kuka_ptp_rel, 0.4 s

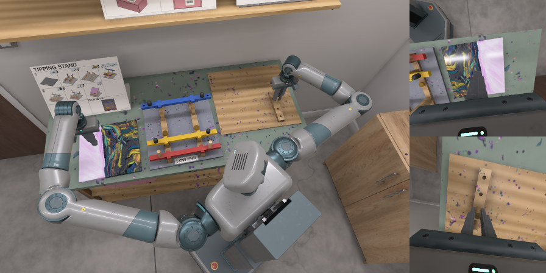R joints 88 101 -80 120 -86 96 -133, 349 -586 65, 0 0 -100, 46 89 0, 16. L joints 116 44 -108 84 108 -93 10, 660 334 184, 0 0 -100, 46 89 0, 0. Torso joints 605. Base. Camera -43 283 1228, 35 -30 -89, -63 -77 1

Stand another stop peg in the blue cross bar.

R: PTP_REL {A1 1.60, A2 -1.06, A3 4.43, A4 -0.82, A5 2.67, A6 5.41, A7 0.65}
R: GRIP(0.0)
L: GRIP(0.4)
